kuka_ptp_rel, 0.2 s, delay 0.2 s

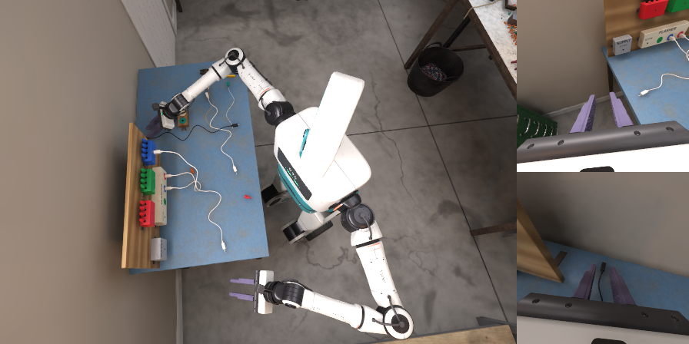R joints 37 92 -53 94 -121 28 41, 546 -610 821, 75 -21 -63, -27 -96 0, 34. L joints 87 75 -88 124 -107 42 21, 526 214 895, 63 -43 -64, -56 -83 0, 34. Torso joints 242. Base. Camera 405 216 1949, -17 -31 -94, -86 52 -2

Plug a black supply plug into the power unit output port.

R: PTP_REL {A1 -0.09, A2 -2.79, A3 -0.14, A4 -3.45, A5 0.71, A6 -0.99, A7 -2.77}
